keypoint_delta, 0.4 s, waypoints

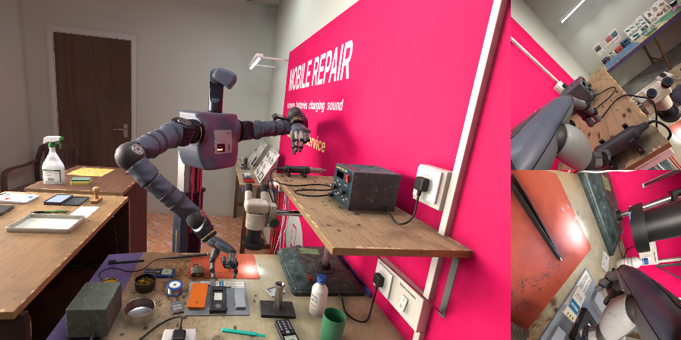R -59 583 908, 10 87 -49, 98 0 20, 38, tips 15 10 125, 15 83 126, 6 43 74, -10 40 66, -21 39 59. L 192 160 1230, 3 94 -33, -9 34 94, 46, tips 15 -16 124, 24 -77 126, 6 -77 125, -10 -40 66, -21 -39 59. Base. Camera 630, 2 21 98, 100 -9 0

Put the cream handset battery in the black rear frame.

R501529504501499501492498496t500501500i500501500m500500500r500500500l501500500 L500500500500499496500502504t500500500i501500500m500500500r500500500l500500499 B500500500
